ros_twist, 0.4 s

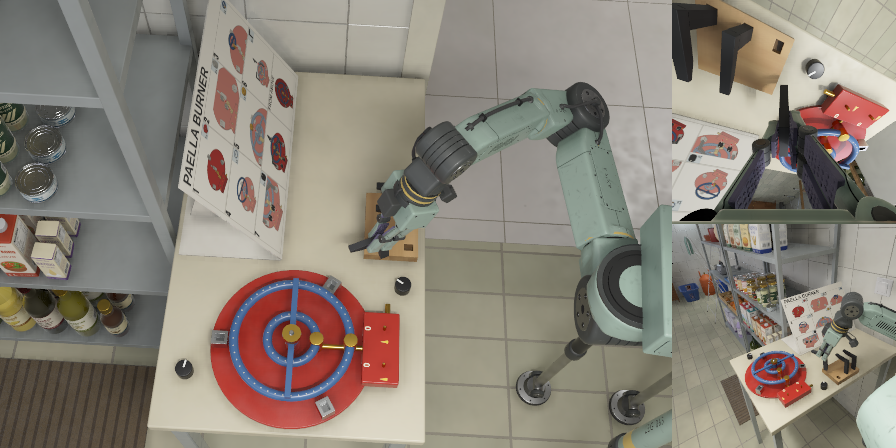R 611 -89 129, 31 18 -94, -48 87 1, 12. Camera 628 482 1323, 5 -44 -90, -99 -15 3

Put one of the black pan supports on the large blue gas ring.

twist: {linear: {x: 0.136, y: 0.118, z: 0.012}, angular: {x: 0.11, y: -0.11, z: 1.18}}
gripper: {position: 0.000}
